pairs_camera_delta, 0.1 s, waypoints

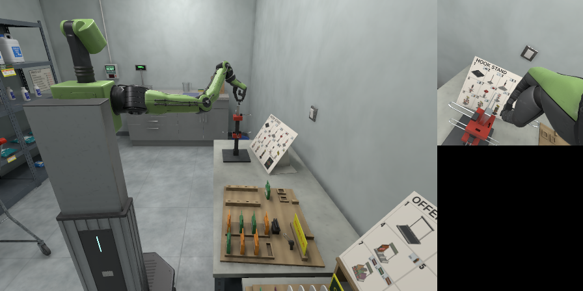R 132 -291 1380, 1 85 53, 100 -2 2, 4, tips 15 33 124, 15 61 125, 6 44 63, -10 42 56. Base. Camera 1579, 1 -91 -42

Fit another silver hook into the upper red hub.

position x=-4 y=+53 z=+32 rotation rx=-3.1 ry=+1.4 rz=+0.4 grip=-4 thumb thumb_x=+1 thumb_y=+14 thumb_z=-4 index index_x=+2 index_y=-15 index_z=-5 middle middle_x=+0 middle_y=+0 middle_z=+0 ring ring_x=+0 ring_y=+1 ring_z=+0 | base forward=+0 left=+0 turn_left=-0.1
